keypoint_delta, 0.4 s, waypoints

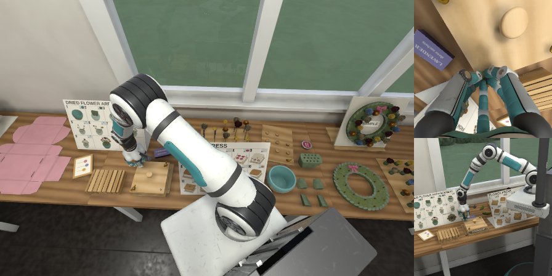R -354 864 453, 0 100 0, -99 0 -15, 7, tips 0 -9 146, 14 -5 146, 9 12 146, -5 8 148, -8 -2 147. Base. Camera 942, 0 82 58, 100 0 0

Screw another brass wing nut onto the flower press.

R504500497490500482510500514t500513492i483508489m491484489r512482486l519505487 B500500500
